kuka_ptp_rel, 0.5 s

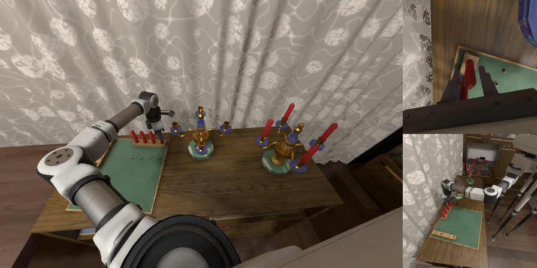R joints -45 89 95 84 90 84 41, 820 34 866, 0 -1 -100, -98 -19 1, 34. Torso joints 653. Base. Camera 247 -23 1444, 66 -20 -73, -29 -96 0

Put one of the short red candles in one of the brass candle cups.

PTP_REL {A1 0.02, A2 -0.17, A3 0.14, A4 -0.06, A5 0.11, A6 -0.15, A7 0.03}
GRIP(29.4)
